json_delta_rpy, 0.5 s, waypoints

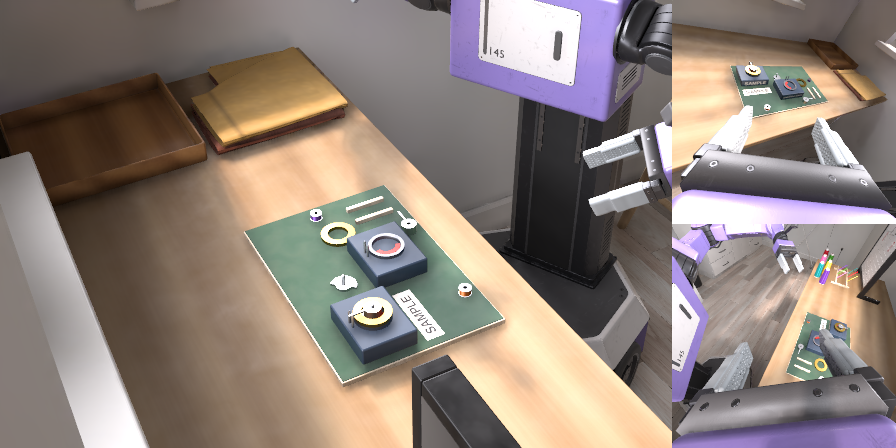R 383 -153 343, 18 84 -51, 95 -2 30, 94. L 507 311 214, 41 -79 -45, -84 -52 15, 84. Camera 1571 716 1025, -60 -50 -62, -60 80 -6

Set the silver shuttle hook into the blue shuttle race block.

{"right": {"position": {"x": 0.2, "y": -0.4, "z": -0.1}}, "left": {"position": {"x": 58.4, "y": -93.6, "z": -13.4}, "rotation": {"roll": 10.2, "pitch": 7.4, "yaw": 6.4}, "grip": 0.72}}
